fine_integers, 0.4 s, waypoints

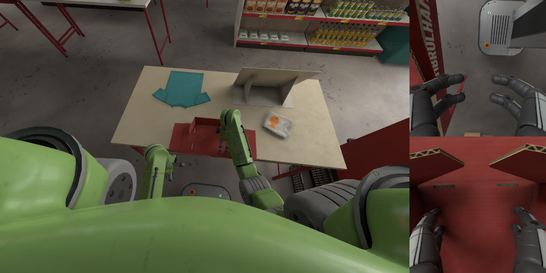R 430 -67 15, 0 0 -100, -100 -1 0, 126, tips 18 -74 147, 18 74 146, -18 74 147, -18 -74 147. L 224 207 27, 1 0 -100, -100 -1 -1, 43, tips 18 29 131, 18 -29 131, -18 -29 131, -18 29 131. Base. Camera 89 7 777, 42 5 -91, 11 -99 0
43021,-6742,1479,-22271,22117,11,12610,1819,-7382,14674,1842,7390,14650,-1842,7413,14697,-1842,-7377,14679,22395,20651,2717,-22300,22064,-56,4274,1843,2927,13054,1842,-2947,13080,-1842,-2899,13074,-1842,2885,13083,0,0,0

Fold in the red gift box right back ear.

42797,-6841,775,-22308,22142,19,11671,1819,-7279,14674,1842,6879,14774,-1842,7072,14853,-1842,-7259,14671,23118,20658,2699,-22315,22070,-33,4239,1843,2918,13050,1842,-2880,13043,-1842,-2902,13014,-1842,2884,13062,-19,3,-1
